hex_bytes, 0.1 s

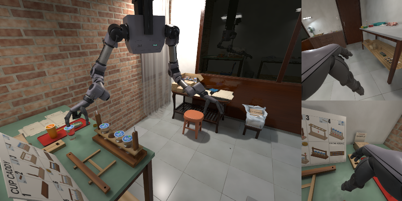R -435 429 670, 3 91 -42, -96 -10 -28, 82, tips 15 -2 124, 25 95 125, 5 95 125, -11 40 66, -27 38 59. L 440 505 889, -5 87 -49, -84 23 49, 96, tips 15 12 123, 26 -105 124, 5 -106 125, -16 -106 122, -40 -102 103. Base. Camera 1380, -1 40 91, 100 3 0

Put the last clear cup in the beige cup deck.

73E8E17CC7B97EF8AF253800800800800800800800800800800800800800800800800800800800800800000800800800800800800800800800800800800800800800800800800
